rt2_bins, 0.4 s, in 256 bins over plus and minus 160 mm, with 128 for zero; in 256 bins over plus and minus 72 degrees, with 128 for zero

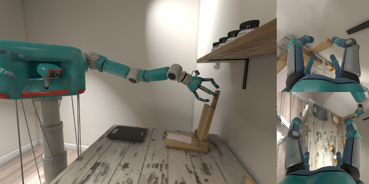R 437 -62 1270, -15 79 -59, 98 21 4, 126, tips 0 -73 123, 72 0 123, 0 72 123, -72 0 123. L 640 714 1179, 62 60 -50, 35 36 87, 64, tips 0 39 123, 39 0 123, 0 -39 123, -39 0 123. Camera 983 69 1273, -84 52 -14, 52 85 0

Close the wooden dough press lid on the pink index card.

0 128 128 128 128 128 128 0 128 128 128 128 128 128 128 128 128 128 128 128 138 137 118 128 128 128 164 128 129 129 124 128 128 128 131 128 132 128 128
